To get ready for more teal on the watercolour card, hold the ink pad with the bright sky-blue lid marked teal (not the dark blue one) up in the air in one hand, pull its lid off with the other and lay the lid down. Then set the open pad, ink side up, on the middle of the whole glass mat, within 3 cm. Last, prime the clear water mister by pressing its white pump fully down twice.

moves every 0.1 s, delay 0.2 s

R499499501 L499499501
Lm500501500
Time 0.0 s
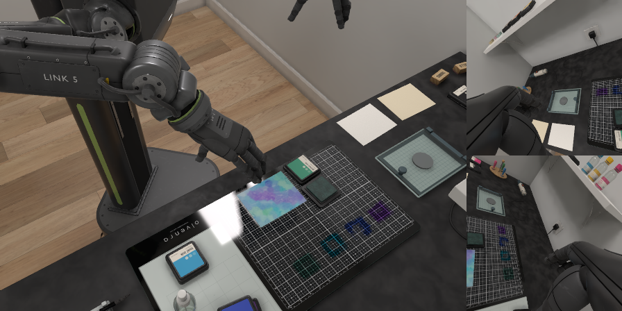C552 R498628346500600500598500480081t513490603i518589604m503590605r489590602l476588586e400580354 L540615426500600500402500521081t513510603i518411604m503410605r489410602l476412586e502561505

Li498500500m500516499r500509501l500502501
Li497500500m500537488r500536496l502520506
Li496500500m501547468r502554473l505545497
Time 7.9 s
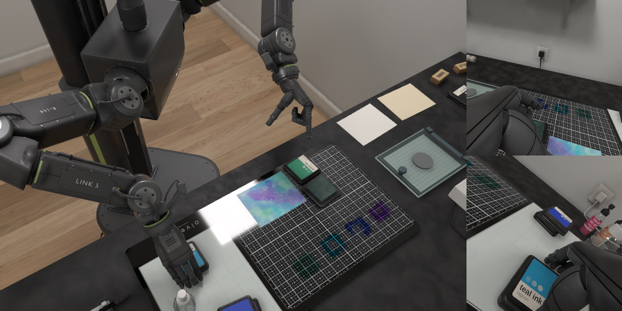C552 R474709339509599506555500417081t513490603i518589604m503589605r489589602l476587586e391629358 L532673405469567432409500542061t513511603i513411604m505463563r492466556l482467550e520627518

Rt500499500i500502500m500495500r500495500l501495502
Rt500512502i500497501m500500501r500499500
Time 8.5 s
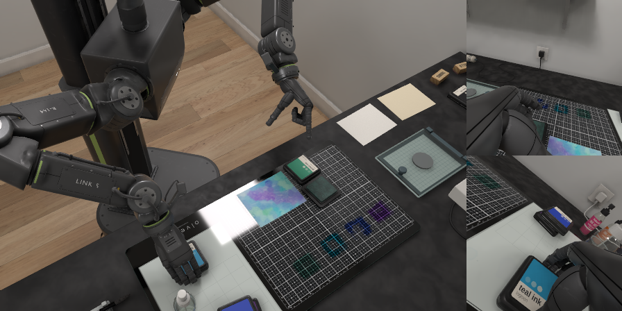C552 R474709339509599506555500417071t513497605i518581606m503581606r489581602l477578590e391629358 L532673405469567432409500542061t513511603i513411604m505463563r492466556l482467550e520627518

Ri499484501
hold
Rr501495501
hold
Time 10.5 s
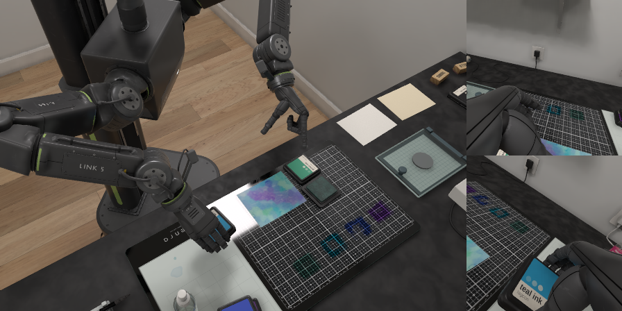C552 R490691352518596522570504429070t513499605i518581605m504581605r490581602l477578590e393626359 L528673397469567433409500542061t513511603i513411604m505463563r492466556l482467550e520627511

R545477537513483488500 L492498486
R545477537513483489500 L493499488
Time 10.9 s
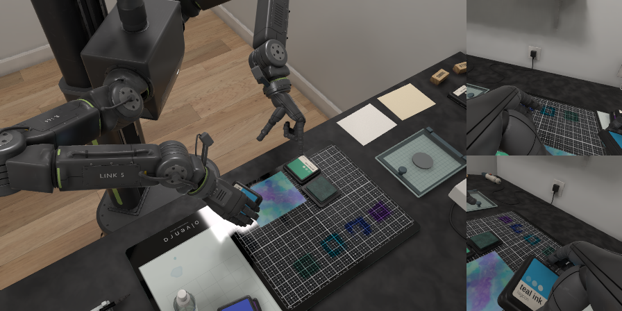C552 R505684364523589539583504444070t513499605i518581605m504581605r490581602l477578590e400634350 L526673392469567433409500542061t513511603i513411604m505463563r492466556l482467550e519627506

R528485524508490492500 L497498495
R517490515 L497499497
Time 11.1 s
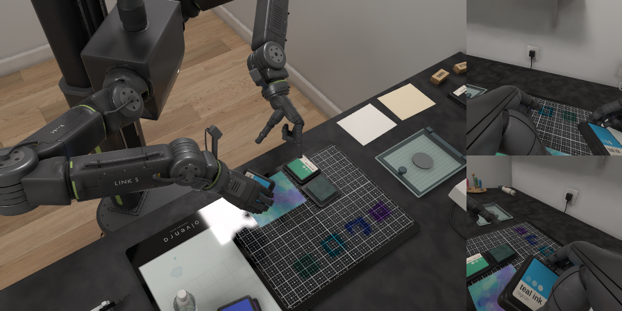C552 R512681370523585547587502452070t513499605i518581605m504581605r490581602l477578590e405640345 L525673390469567433409500542061t513511603i513411604m505463563r492466556l482467550e519627504

R509494508503497497500
hold
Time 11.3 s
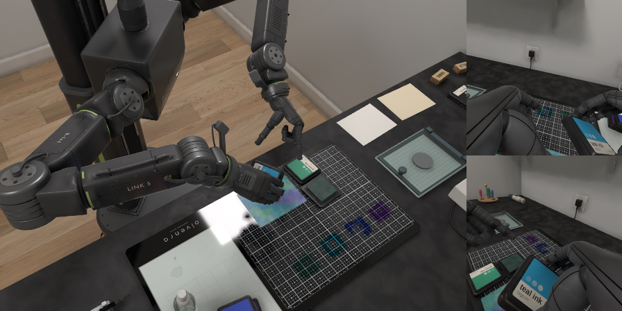C552 R516679373524582551590501456070t513499605i518581605m504581605r490581602l477578590e410646341 L525673389469567433409500542061t513511603i513411604m505463563r492466556l482467550e519627503

hold
hold
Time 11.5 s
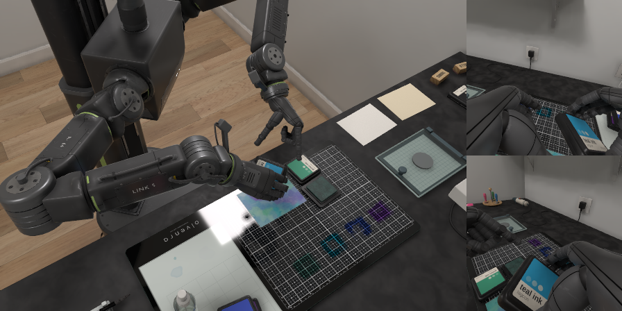C552 R517678374524581553591500458070t513499605i518581605m504581605r490581602l477578590e413648340 L524673389469567433409500542061t513511603i513411604m505463563r492466556l482467550e519627502

hold
L497502496
L494505491
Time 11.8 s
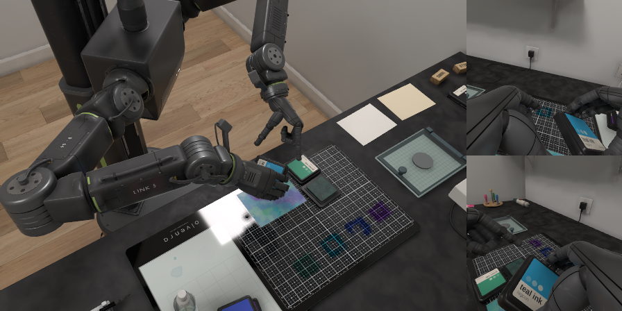C552 R518678375525581553591500458070t513499605i518581605m504581605r490581602l477578590e413649340 L524673389469567432409500542061t513511603i513411604m505463563r492466556l482467550e519628502

L492507487500500501500e498504484
L491508486e498505483
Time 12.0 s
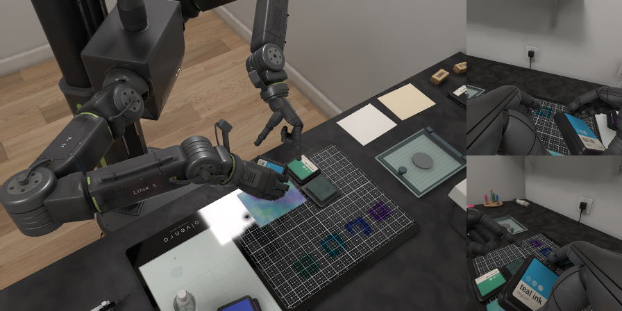C552 R518678375525581553591500458070t513499605i518581605m504581605r490581602l477578590e413649340 L524673389469567432409500542061t513511603i513411604m505463563r492466556l482467550e519628502

L492508487e498505483
L493508488
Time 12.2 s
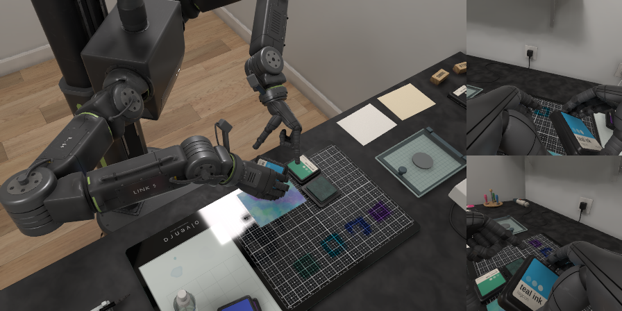C552 R518678375525581553591500458070t513499605i518581605m504581605r490581602l477578590e413649340 L523674387469567433409500542061t513511603i513411604m505463563r492466556l482467550e519628500

L495505492
hold
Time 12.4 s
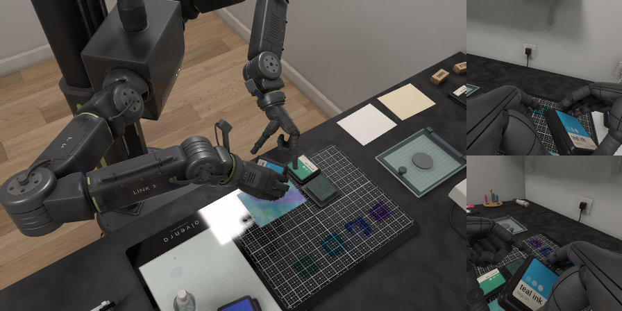C552 R518678375525581553591500458070t513499605i518581605m504581605r490581602l477578590e413649340 L522676384468567433409499542061t513511603i513411604m505463563r492466556l482467550e519629497

hold
hold
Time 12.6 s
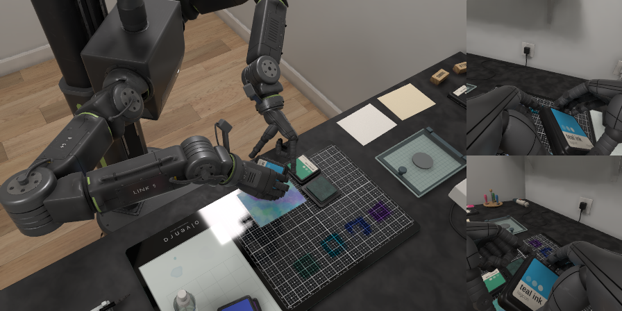C552 R518678375525581553591500458070t513499605i518581605m504581605r490581602l477578590e413649340 L521677382468567433409499542061t513511603i513411604m505463563r492466556l482467550e518630495

hold
L500500501t500495501i500505501
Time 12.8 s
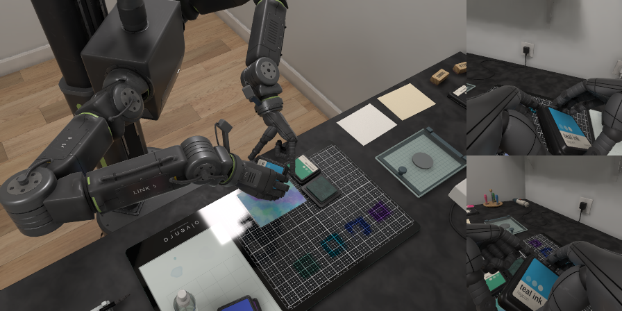C552 R518678375525581553591500458070t513499605i518581605m504581605r490581602l477578590e413649340 L521677382468567433409499542061t513511603i513411604m505463563r492466556l482467550e518630495

Lt500489501i500511501
Lt500492501i500508501
Lt500494500
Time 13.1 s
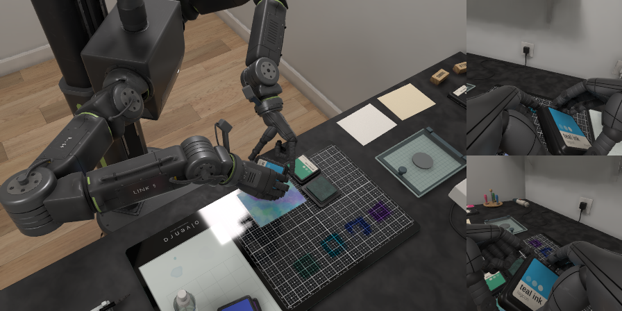C552 R518678375525581553591500458070t513499605i518581605m504581605r490581602l477578590e413649340 L521677382468567433409499542057t513508604i513414605m505463563r492466556l482467550e518630495

Lt500490502i500510502m500500499r500500499
Rt501528499i500483501 Lt500479502i500522502m500500497r500500497l500500498
Lt501470500i502531499
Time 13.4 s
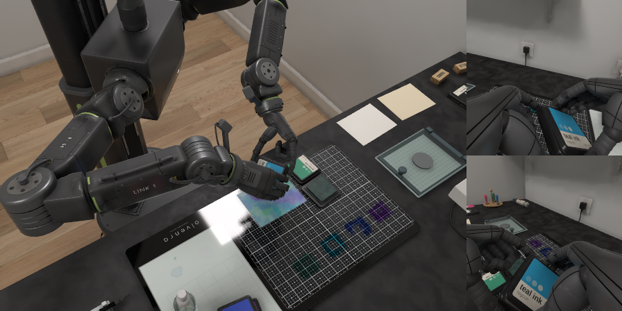C552 R518678375525581553591500458070t513499605i518581605m504581605r490581602l477578590e413649340 L521677382468567433409499542051t513504604i513418605m505463563r492466556l482467550e518630494

Li502530499m500500497l501500498
Lm500500497r500500498l501499498
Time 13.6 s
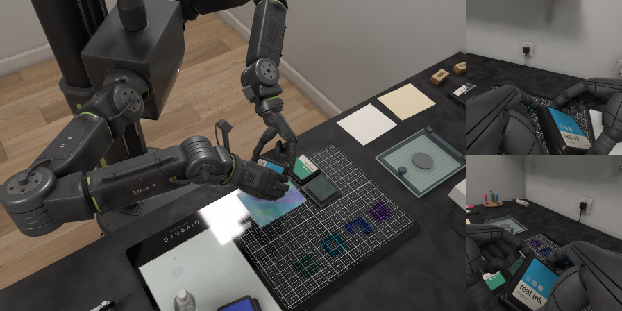C552 R518678375525581553591500458070t513499605i518581605m504581605r490581602l477578590e413649340 L521677382468567433409499542050t513503605i513419605m505463561r492466555l482467549e518630494

Lr500500498
Lm500500497r500500498l500500498
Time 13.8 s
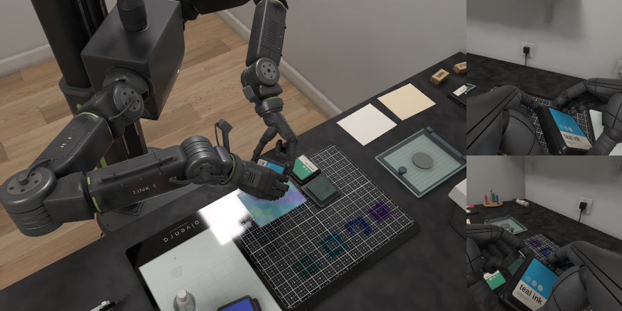C552 R518678375525581553591500458070t513498605i518581606m504581605r490581602l477578590e413649340 L521677382468567433409499542049t513503605i513420606m505463560r492466553l482467548e518630495

hold
R499498501 Lm501500498r500500498l500500498
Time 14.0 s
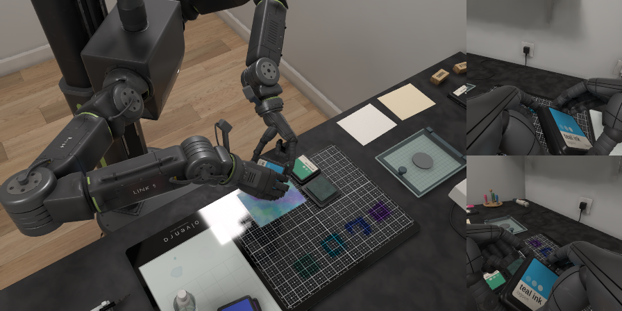C552 R518678375525581553591500458070t513498605i518581606m504581605r490581602l477578590e413649340 L521677382468567433409499542049t513503605i513420606m505463557r492466551l482466546e518630495

R498496500 Lm501500498r500500498
R497493498
R497490497 Lm500500498r500499498l500499498
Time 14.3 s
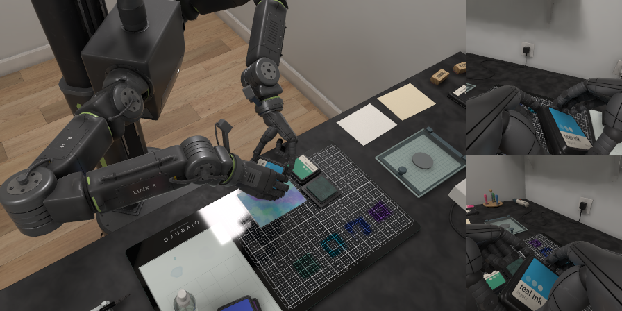C552 R518678375525581553591500458070t513499605i518581606m504581605r490581602l477578590e413649340 L521677382468567433409499542049t513503605i513420606m505463556r492466551l482466545e518630495

R496486494
R496484493
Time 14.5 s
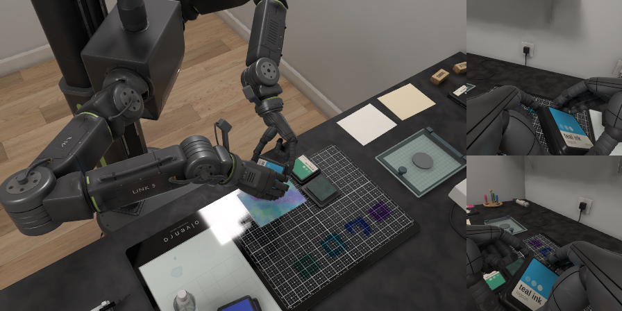C552 R517677374525581553591500458070t513499605i518581606m504581605r490581602l477578590e413648340 L521677382468567433409499542049t513503605i514420606m506463554r492466549l482466544e518630494

R496487495
hold
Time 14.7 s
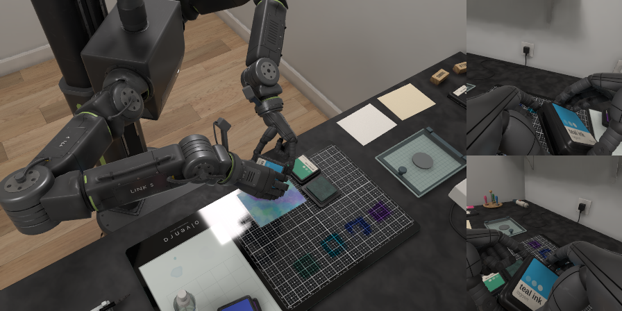C552 R517675373525581553591500458070t513498605i518581606m504581605r490581602l477578590e412648340 L521677382468567433409499542049t513503605i513420606m506463553r492466548l482465543e518630494

Lm500499499r500499499
hold
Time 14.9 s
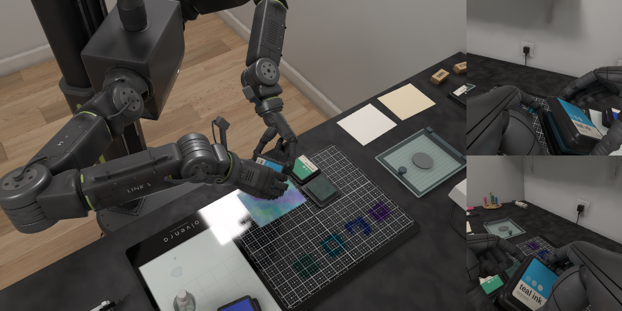C552 R516673372525581553591500458070t513498605i518581606m504581605r490581602l477578590e411647341 L521677382468567433409499542049t513503605i513420606m506463553r492466548l482465543e518630494

hold
R496496494
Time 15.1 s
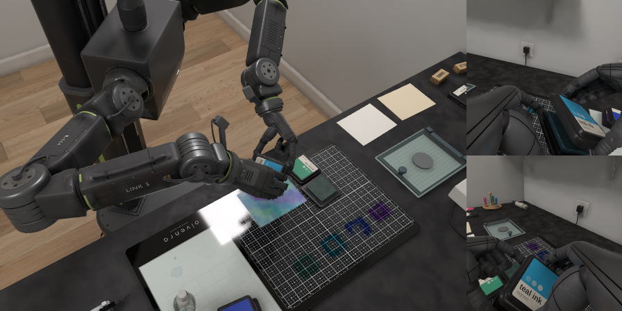C552 R516672372525581553591500458070t513498605i518581606m504581605r490581602l477578590e411647341 L521677382468567433409499542049t513503605i513420606m506463553r492465548l482465543e518630494

R492494487
R489494481
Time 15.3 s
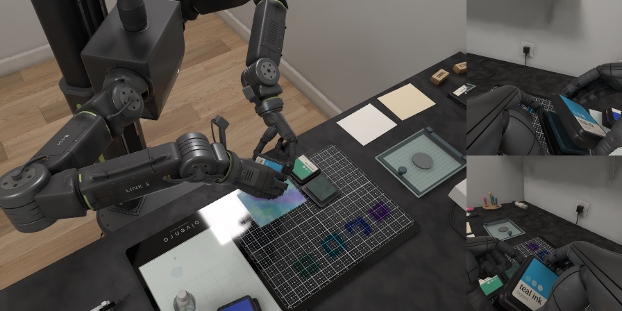C552 R516672372525581553591500458070t513498605i518581606m504581605r490581602l477578590e411647341 L521677382468567433409499542049t513503605i513420606m506462552r492465547l482465543e518630494

R486497479498501501500 L500500500
R480508477494503504500 L502503495500500499500e502509494
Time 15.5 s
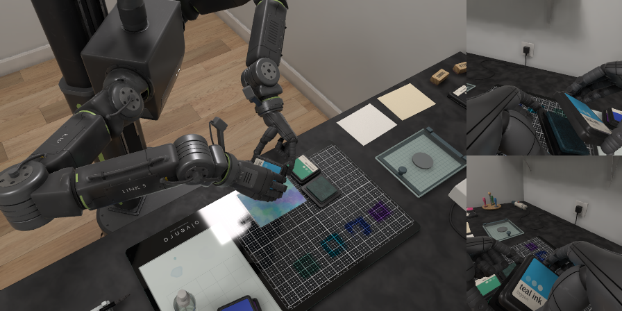C552 R515671369525581553591500458070t513498605i518581606m504581605r490581602l477578590e410646341 L521677382468567433409499542049t513503605i513420606m506462552r492465547l482465543e518630494

R474519476490506507500 L505507488e505519489
R468529474486508509500 L510511479e506530481
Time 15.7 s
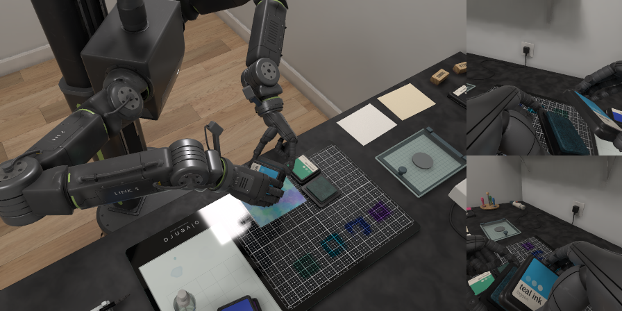C552 R513671366525581553591500458070t513498605i518581606m504581605r490581602l477578590e407645343 L521677382468567433409499542049t513503605i513420606m506462552r492465547l482465543e518630494

R464535473484509510500 L513516472e506540474
R461539472483510511500 L516519466t503470500i501529499r499499500e503547469
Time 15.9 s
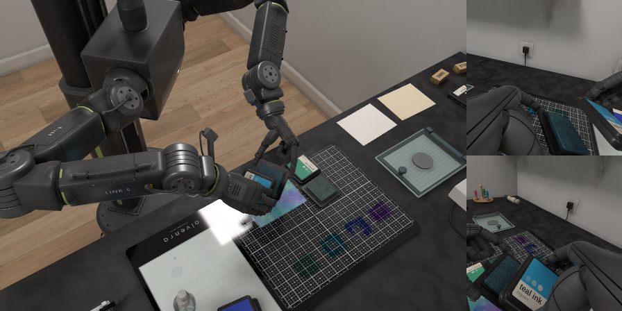C552 R509675362523585547589501454070t513498605i518581606m504581605r490581602l477578590e404642345 L522679380469567433409500542049t513503605i513420606m506462552r492465547l482465543e519632493

R460540472483510512500 L517522463501499499500e498550464
R460540471482510512500 L517523461e493553463
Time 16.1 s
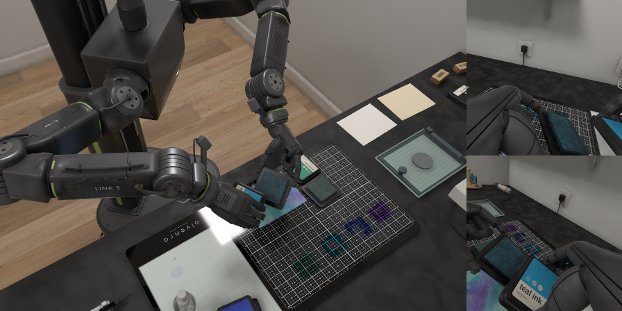C552 R503681357521590538586501450070t513498605i518581606m504581605r490581602l477578590e399638348 L524681375468567433409500542049t513503605i513420606m506462552r492465547l482465543e520638490

R460541472482510513500 L514525461e487551459
R462540473482510512500 L509528465e484549463
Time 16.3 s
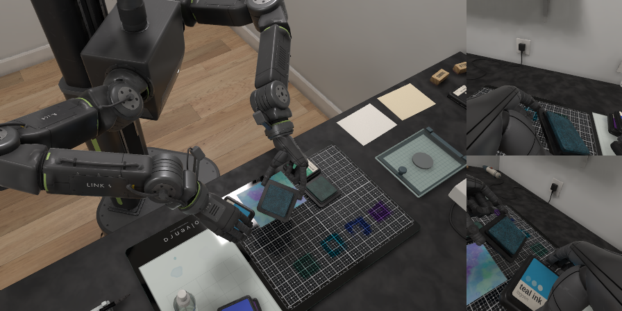C552 R497687352517594529583502445070t513498605i518581606m504581605r490581602l477578590e396633352 L527685369469568433409500542049t514503605i513420606m506462552r491464547l482465543e520645485

R464539475483510511500e500492505 L502529470e481542467
R473534481487507508500e501497500 L497525477e483534474
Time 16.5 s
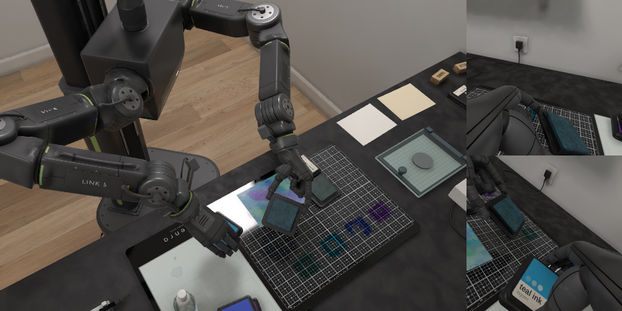C552 R491694346512598519580502440070t513498605i518581606m504581605r490581602l477578590e395629355 L530689362469568434409500542049t514503605i513420606m506462552r491464547l482465543e519653478

R482530488492504506500e504506494 L495520484e485525480
R491525495496502503500 L496512491t500470500e490517488
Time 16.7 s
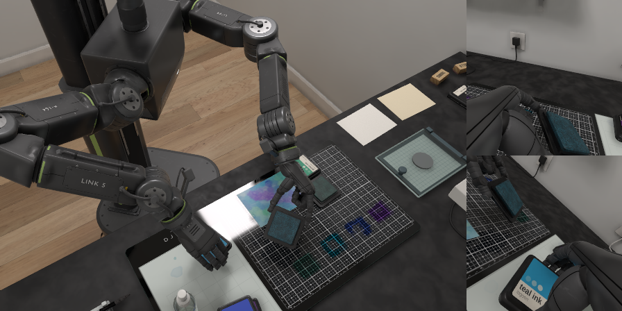C552 R485701342507599509577501436070t513498605i518581606m504581605r490581602l477578590e395627356 L530693357469568434409500542049t514503605i513420606m506462552r491464547l482465543e516660473

R496520499e504512490 L497506496e494508493
R498513501
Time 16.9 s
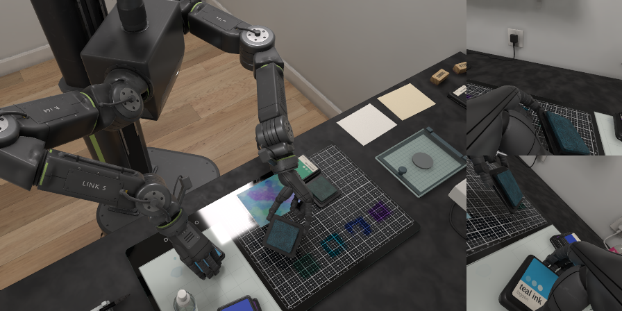C552 R482705340504600505575500434070t513498605i518581606m504581605r490581602l477578590e395627356 L529696355469568434409500542049t514503605i513420606m506462552r491464547l482465543e514665470

hold
hold
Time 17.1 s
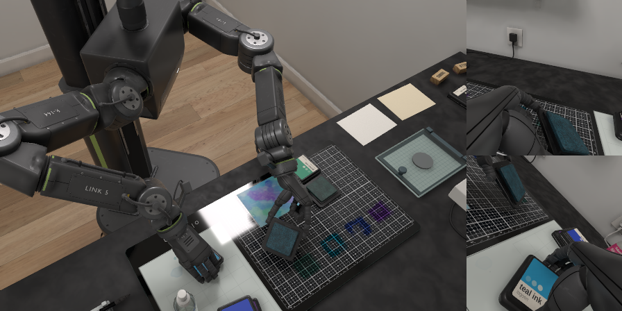C552 R482709339504600504575500434070t513498605i518581606m504581605r490581602l477578590e396629354 L529697354469568433409500542049t513503605i513420606m506462552r491464547l482465543e513667469

hold
hold
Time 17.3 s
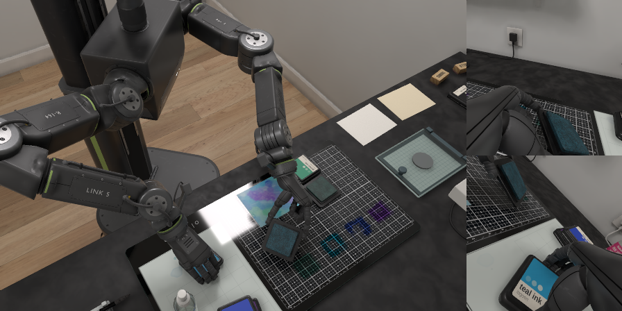C552 R482710339504600504575500434070t513498605i518581606m504581605r490581602l477578590e396630354 L529698354470568433409500542049t513503605i513420606m506462552r491464547l482465543e513667468

Rt500514501i499492501m500496500r500498500
Rt501500500i500499500m500499500r500500501
Rt500499500i500501500m500501500r500501500l500501500 L499499501
Rt500499500i500502500m500502500r500502500l500502499
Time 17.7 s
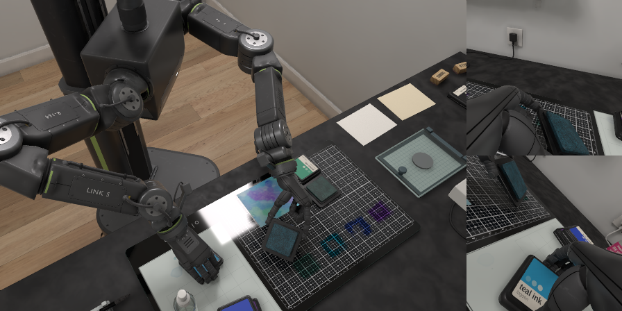C552 R482710339504600504575500434070t513498605i518581606m504581605r490581602l477578590e396631354 L529698354470568433409500542049t513503605i513420606m506462552r491464547l482465543e513667468

Rt499499500i500502500m500503500r500503500l500503499
Rt500498500i500503500m500503500r500503500l500502499
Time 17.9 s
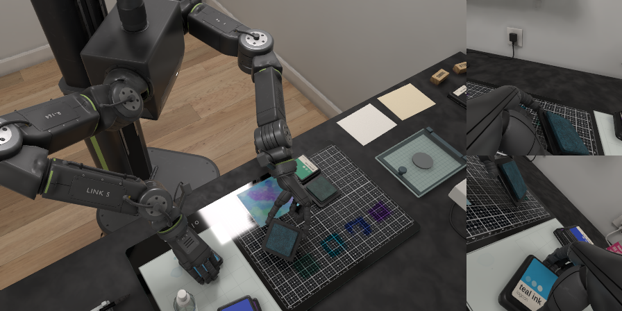C552 R482710339504600504575500434074t514496604i518582605m504582605r490582603l477579590e396631354 L529698354470568433409500542049t513503605i513420606m506462552r491464547l482465543e513667468

Rt500494499i500505499m500506500r500507500l500507497
Rt500495499i500505499l500507497
